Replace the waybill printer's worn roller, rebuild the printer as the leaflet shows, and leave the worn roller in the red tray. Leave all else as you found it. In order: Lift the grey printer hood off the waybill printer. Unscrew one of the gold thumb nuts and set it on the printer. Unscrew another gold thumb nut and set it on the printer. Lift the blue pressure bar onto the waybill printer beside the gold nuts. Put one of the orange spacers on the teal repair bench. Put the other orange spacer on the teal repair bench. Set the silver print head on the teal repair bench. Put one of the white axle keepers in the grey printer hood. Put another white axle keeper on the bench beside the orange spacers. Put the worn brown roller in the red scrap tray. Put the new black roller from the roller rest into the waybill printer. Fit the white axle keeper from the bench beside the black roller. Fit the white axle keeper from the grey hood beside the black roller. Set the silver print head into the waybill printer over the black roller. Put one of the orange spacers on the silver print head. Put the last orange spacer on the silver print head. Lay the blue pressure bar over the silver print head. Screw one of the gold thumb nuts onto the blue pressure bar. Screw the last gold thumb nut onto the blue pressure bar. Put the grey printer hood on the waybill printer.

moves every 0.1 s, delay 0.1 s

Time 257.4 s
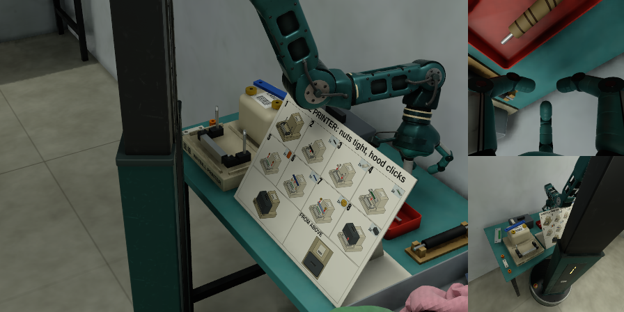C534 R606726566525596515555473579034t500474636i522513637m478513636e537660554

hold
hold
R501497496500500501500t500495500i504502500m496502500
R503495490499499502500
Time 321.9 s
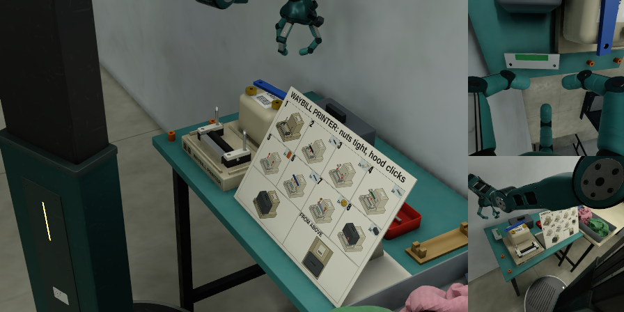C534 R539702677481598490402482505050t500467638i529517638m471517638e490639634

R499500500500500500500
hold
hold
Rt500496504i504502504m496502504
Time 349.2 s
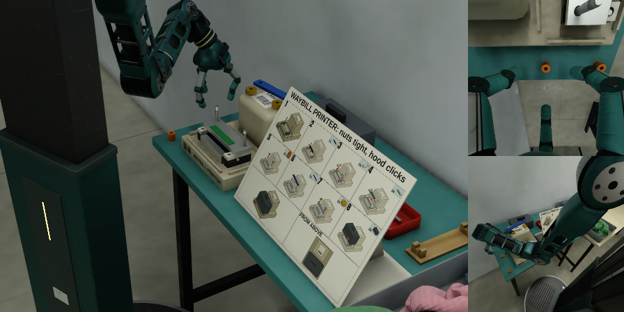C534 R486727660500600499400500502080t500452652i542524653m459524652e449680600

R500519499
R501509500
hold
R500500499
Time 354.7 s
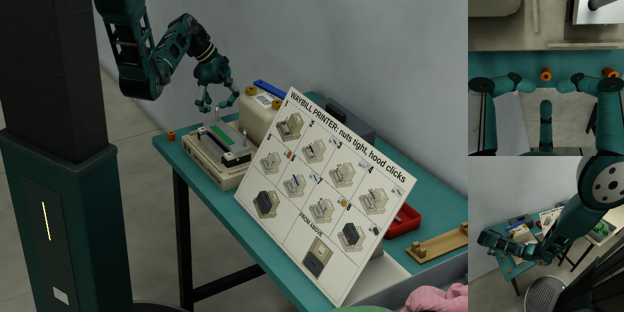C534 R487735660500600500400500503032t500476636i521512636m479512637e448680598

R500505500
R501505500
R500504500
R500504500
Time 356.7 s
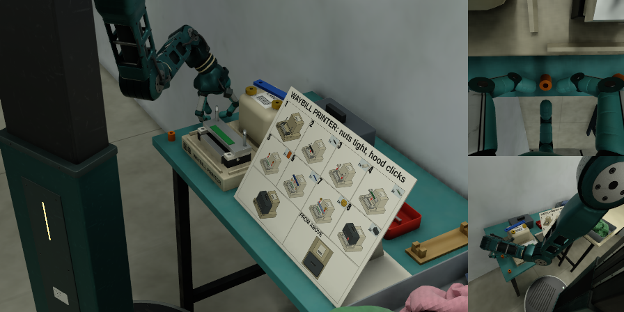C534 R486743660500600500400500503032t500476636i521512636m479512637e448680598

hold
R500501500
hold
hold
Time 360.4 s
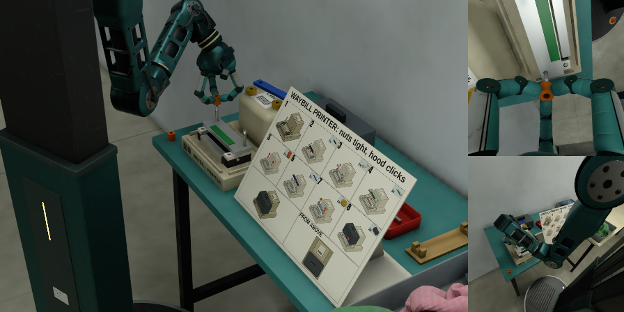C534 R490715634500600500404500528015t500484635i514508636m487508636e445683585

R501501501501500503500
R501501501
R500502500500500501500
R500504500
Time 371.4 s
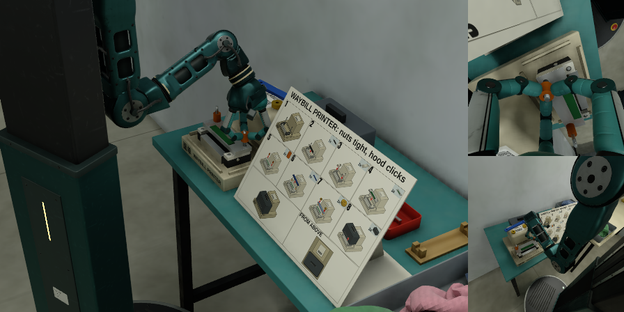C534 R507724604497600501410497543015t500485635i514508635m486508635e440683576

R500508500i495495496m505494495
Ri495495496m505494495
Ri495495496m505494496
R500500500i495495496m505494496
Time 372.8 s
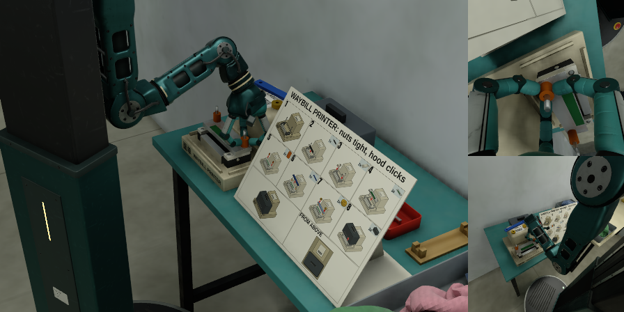C534 R507728604498600502410497543022t500481635i517510635m483510636e439683575

Rt500498501m499501501
R500499500
R500494500
R500487500t500497500i503502500m497502500
R502475504t500492500i508504500m492504500
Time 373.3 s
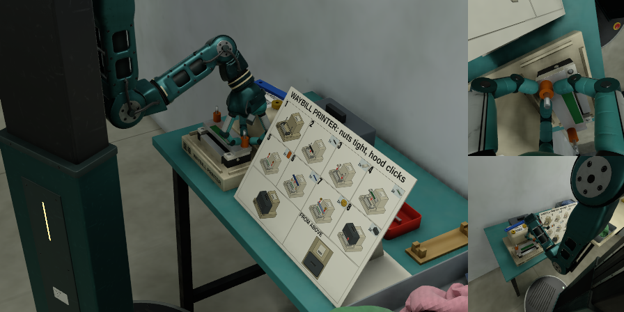C534 R507726604498600502410497543025t500479636i518510636m482510636e439683575

R506466509500499500500t500491500i508505500m492505500
R513464519499498500500
R520468529499497500500
R525476537499497500500
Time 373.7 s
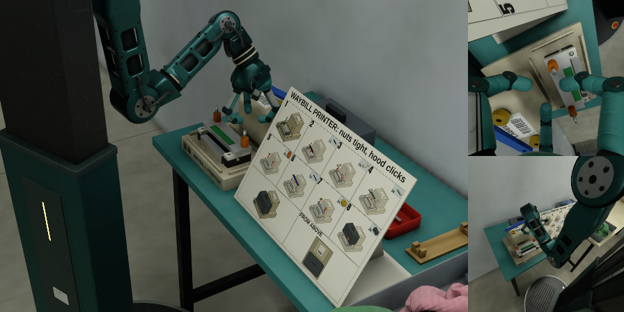C534 R511712610499600501409498541043t500470636i526515636m474515636e446683580

R527483541499497500500
R527489543500497499500
R527493542500497499500
R526499539500497499500
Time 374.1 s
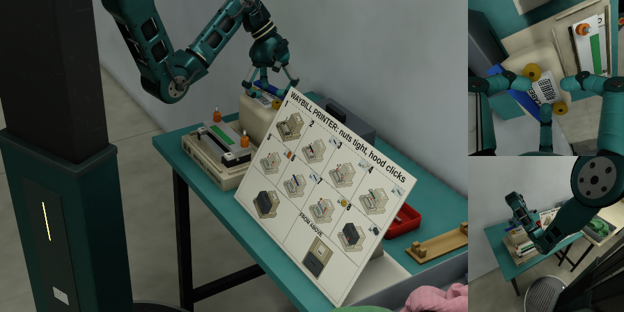C534 R522706625499600500407499537044t500469636i526515636m474515637e462679594

R523504534501497499500
R514508521
R506509509
R501507502
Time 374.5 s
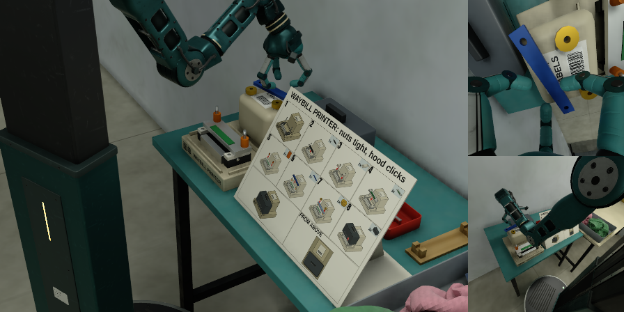C534 R531707640499600500406499534044t500469636i526515636m474515637e470674604

hold
hold
hold
hold
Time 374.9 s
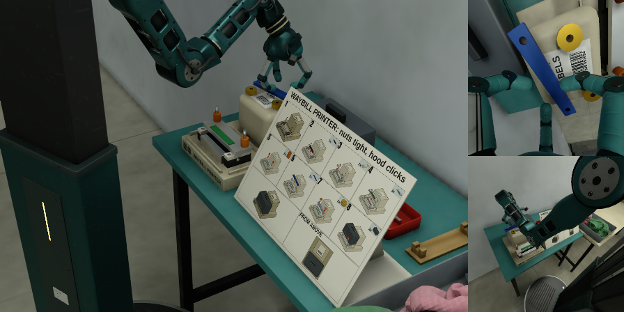C534 R531708640500600501406500534044t500469636i526515636m474515637e470674604

hold
R500505499
R500510499i498499500m502499500
R501512500t500506500i493496500m507496500
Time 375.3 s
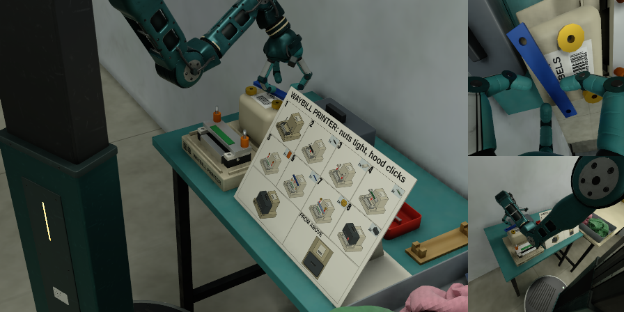C534 R531710640500600500406500534044t500469636i526515636m474515637e470674603

R501512500t500510500i491495500m509495500
Rt500505500i496498500m504497500
R500502500t500503500i502501500m501500500
Rt500502500
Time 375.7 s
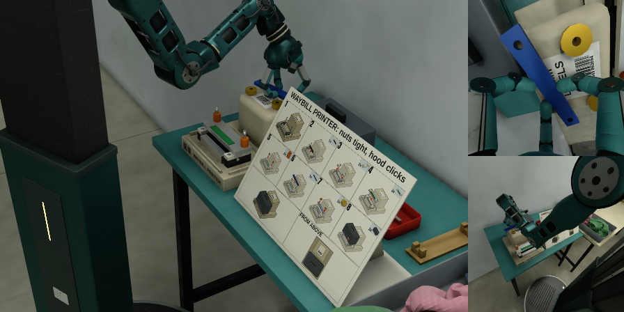C534 R532713640500600501406500534033t500476637i522513637m479512637e469675602

Rt500503500
Rt500504500
Rt500501499i496497498m504498498
Rt500503497i491495496m508495495
Rt500505495i488493493m511494493
R500500500t500504497i491495495m507496496
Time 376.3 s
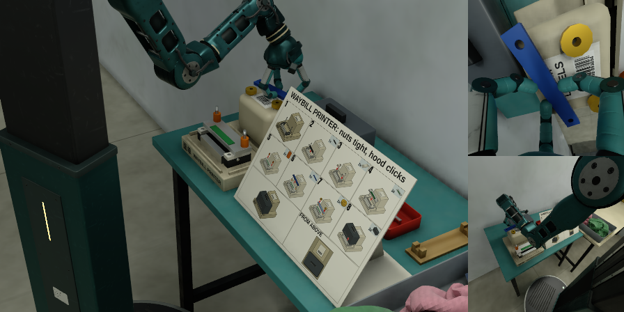C534 R532714640500600500406500534031t500478636i523513636m481511636e469675602

Rt500502498i493496496m505497497
R500499500
R499494499
R496487498t500502499
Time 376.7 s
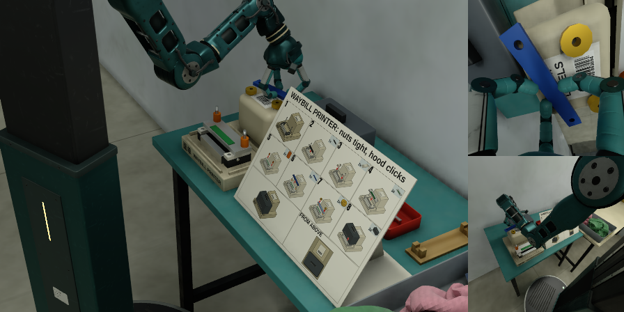C534 R532714640500600501406500534028t500479634i523513636m483510635e469675602

R486481491500502500500
R475479484500505500500
R464485477500507500500i492495496
R457493473500508501500t500503499i491495496m506497497
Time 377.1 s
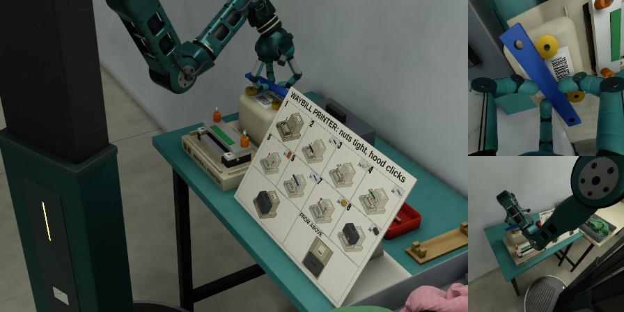C534 R526707636500600501407500537028t500480634i523513636m483510635e466676601

R454501471500508501500t500504498i490494495m507496496
R456509472499508501500i489494495m507496495
R465521477499507501500m507496495
R476528485500505501500
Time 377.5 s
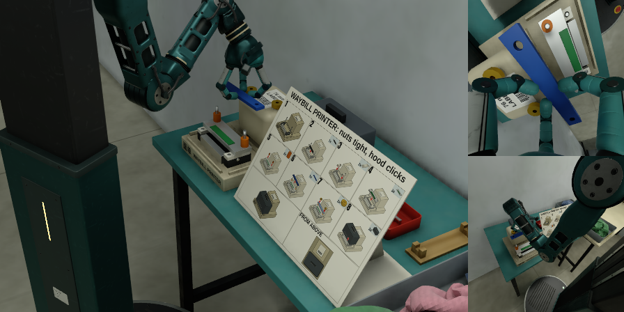C534 R507706624501600501412500548027t500480635i523513636m484509635e453682590

R488525492t500502499i490494496m505497497
R496518498t500501499i492495496m503498498
R500510500
hold
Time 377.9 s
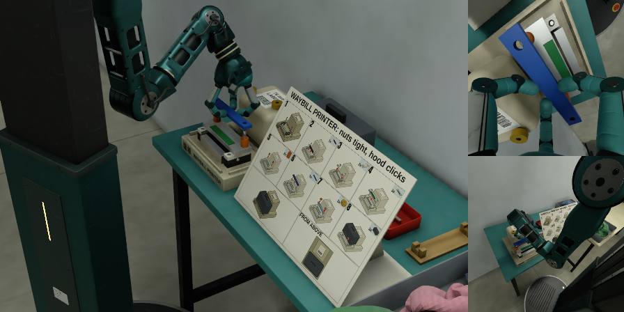C534 R500717620500600501414499552027t500480635i523514636m484509635e446683582

hold
hold
R500500500501501500500
R501501500503501500500
hold
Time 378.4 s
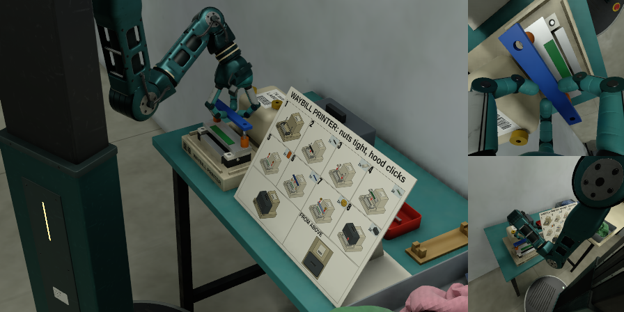C534 R500717620500600501414499552027t500480635i523514636m484509635e445683582

R500501500
R500504500
R500508500
R500511500
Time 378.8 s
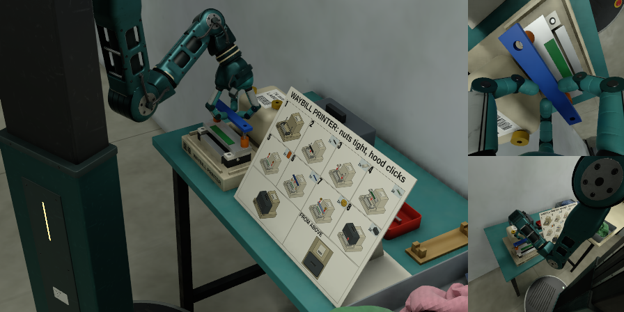C534 R501719620500600504415498552027t500480635i523514636m484509635e445683581

R500511500
R500510500
R500509500
hold
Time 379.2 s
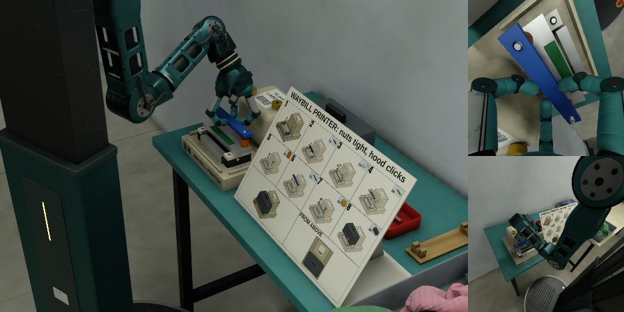C534 R501723620500600504415498552027t500480634i523514636m484509635e444683580

hold
hold
R500500500
Rt500500499i493496496m502499498
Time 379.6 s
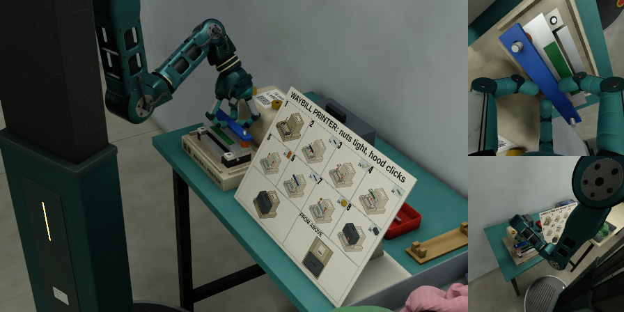C534 R500725620500600504415498552027t500480634i523514636m484509635e444683579

Rt500496501i497498498m498501500
Rt500492502i501500500m492504501
Rt500491503i502501501m491505502
Rt500493502i503502501m491505502
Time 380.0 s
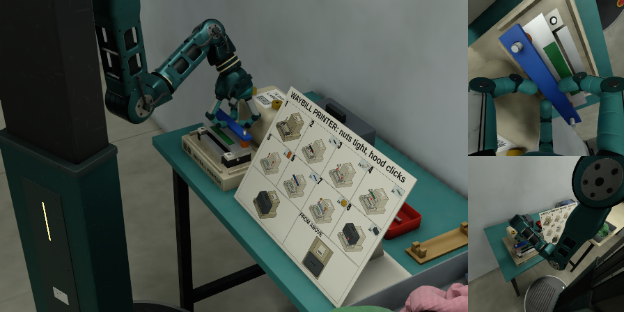C534 R500725620500600504415498552031t500476635i524514636m482511635e444683579

Rt500497500m495503501
Ri501501500m498501501
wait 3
R500499500
R500496500
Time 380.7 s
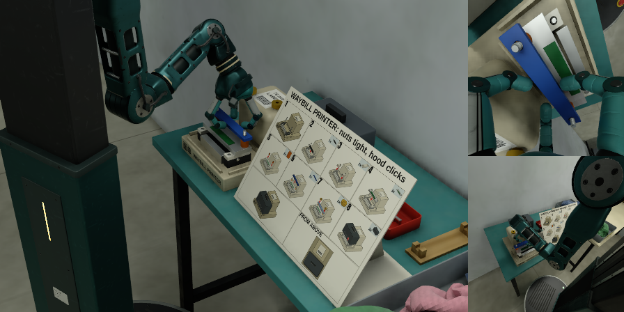C534 R500725620500600504415498552044t500470636i526515637m474515637e444683579

R500494500
R500493500
R500494500
hold
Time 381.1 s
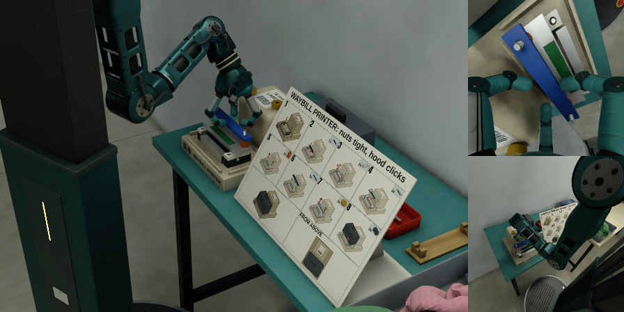C534 R500723620500600504415498552044t500470636i526515637m474515637e444683580

hold
hold
R500498500
R500492500e500491500
R500483500e500482499
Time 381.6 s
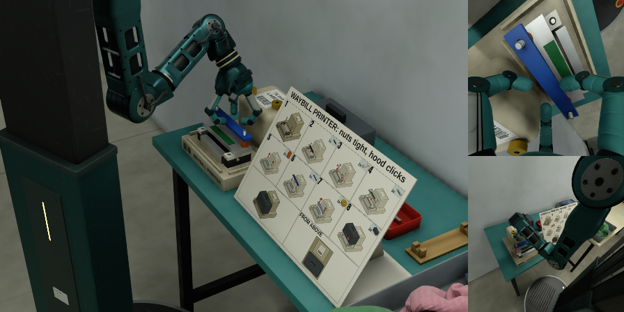C534 R500721620500600504415498552044t500470636i526515637m474515637e444683580

R500477500e500478500
R500474500e501479501
R500476500e501480501
R500480500e500480500
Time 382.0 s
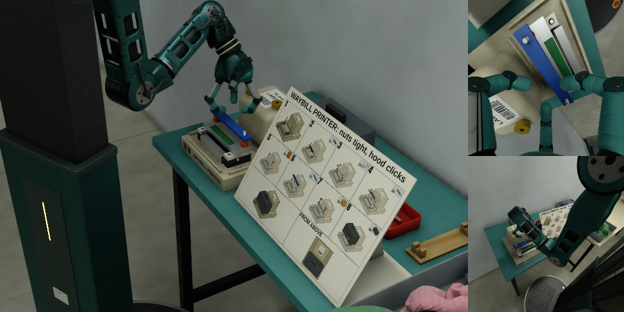C534 R500712620500600504415498552044t500470636i526515637m474515637e444675580

R500484500e499480499
R500488500e498481498
hold
hold
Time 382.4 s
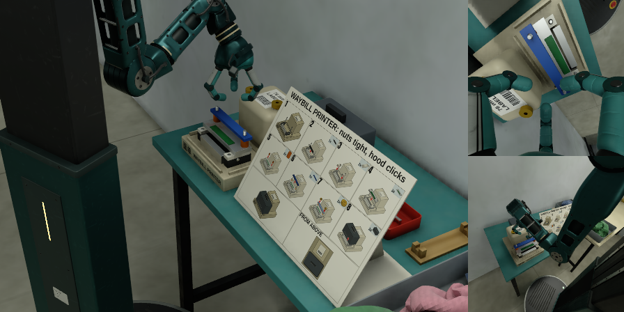C534 R500704620500600504415498552044t500470636i526515637m474515637e444666580

hold
hold
hold
Rt500499502i501500501m499500501
Rt500490509i509505508m492505508
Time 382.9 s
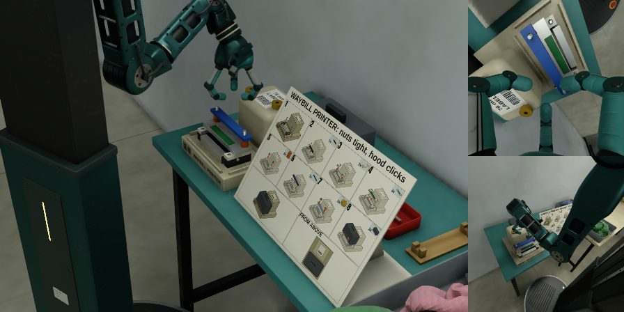C534 R500704620500600504415498552044t500470636i526515637m474515637e444666580

Rt500475515i525514516m475514516
Rt500457515i539522515m461522515
Rt500461508i536521507m463521507
Rt500472501i524514500m476514500
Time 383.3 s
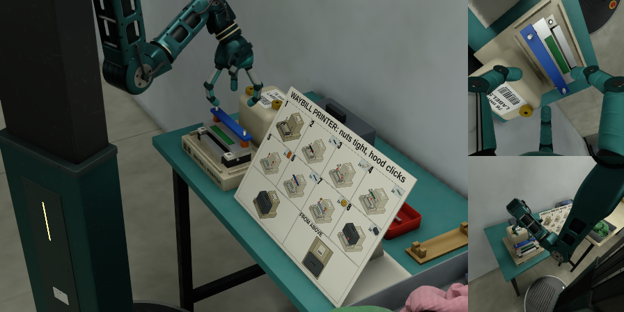C534 R500704620500600504415498552096t500445652i549528653m451528653e444666580

Rt500487498m490506498
Rt500494498
hold
Rt500509500i496498500m503498500
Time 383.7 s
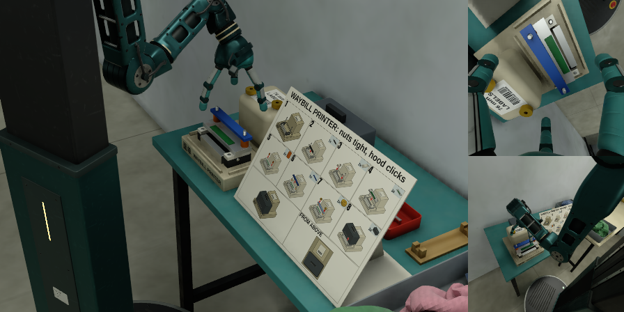C534 R500704620500600504415498552148t500417653i573542653m428542653e444666580

R501499501t500514500i491495500m508495500
R501498502500499500500i490494500m510494500
R501497502t500507499i491495499m509495499
R501497502500499500500t500504500i491495500m509495500
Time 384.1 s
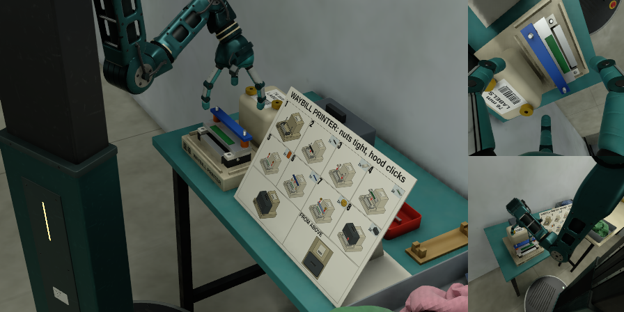C534 R501704620500600504415498552135t500427653i567539653m433539653e444666580

R501497501500499500500t500504500i490494500m509495500
R501497502500498500500t500505500i489494500m510494500
R502497503500497500500t500506500i490494500m509495500
R503497505500496500500t500507500i490494500m509495500
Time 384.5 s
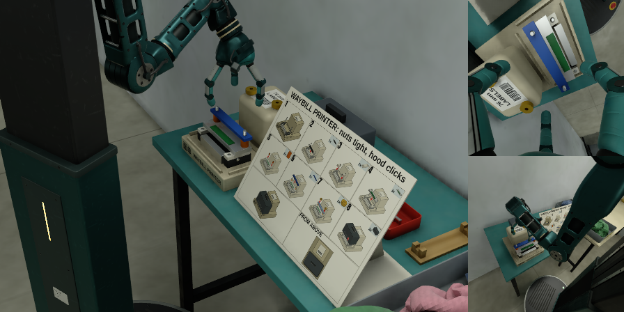C534 R501702621500600504414498550110t500435653i553531653m446531653e445666581

R503497506499495500500t500508500i490494500m510494500
R504497508499494500500t500508500i490494500m510494500
R505497508500494500500t500508500i490494500m510494500
R505497508500494500500t500508500i490494500m510494500
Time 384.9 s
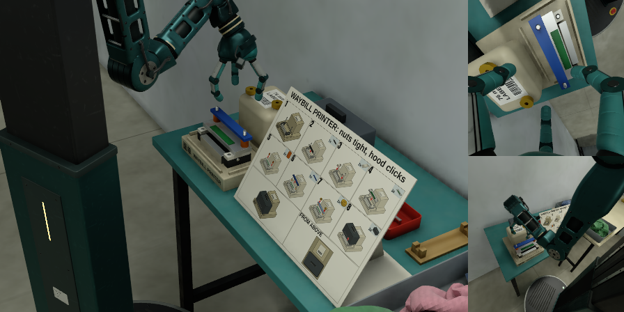C534 R503701624500600503410498544085t500444653i541524653m458525653e447665583

R504496508500494499500t500509500i489494500m511494500
R504496509500494499500t500512500i489494500m511494500
R505497509499493500500t500512500i494497500m510494500
R506497510499492500500t500512500i495497500m505497500
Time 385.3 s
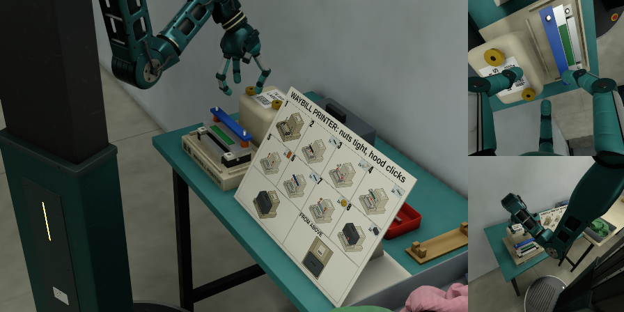C534 R504700627500600503407499536063t500453653i531518653m468518653e448665585

R506497511500492500500t500512500i497498500m504498500
R506497511500492500500t500502500i495497499m505497499
R506497510500492500500t500501500i499499500m501499500
R506497510500492500500t500504500
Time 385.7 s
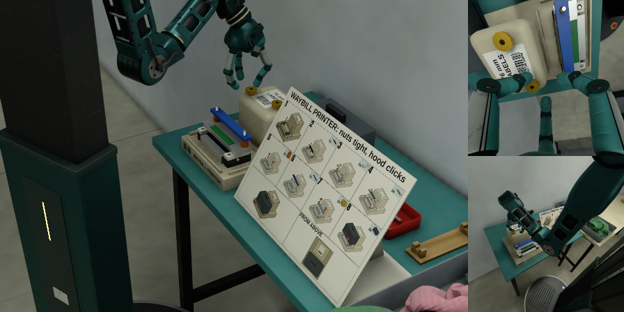C534 R507699632499600501403499525042t500468653i525514653m475514653e451664588

R506498510500493499500t500507498i495497498m505497498
R505500509500494499500t500501500i501500500m499500500
R503502507499495500500t500501500
R503504505500495500500
